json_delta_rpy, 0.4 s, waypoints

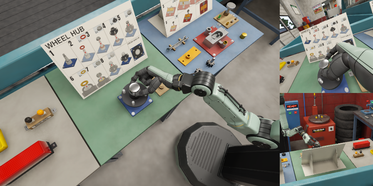R 692 88 137, 51 64 -57, 76 -65 -4, 22, tips 24 28 148, 25 85 150, 8 54 76, -14 51 67. Camera 555 319 709, 18 -35 -92, -87 -49 1

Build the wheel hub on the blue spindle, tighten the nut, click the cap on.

{"arm": {"position": {"x": 0.0, "y": 0.0, "z": 6.0}, "rotation": {"roll": -0.1, "pitch": 0.0, "yaw": -0.2}, "grip": 0.06, "thumb": {"thumb_x": -0.7, "thumb_y": 21.4, "thumb_z": -5.1}, "index": {"index_x": -0.9, "index_y": -21.6, "index_z": -4.9}, "middle": {"middle_x": 0.0, "middle_y": -0.2, "middle_z": 0.3}, "ring": {"ring_x": 0.0, "ring_y": 0.0, "ring_z": -0.1}}}
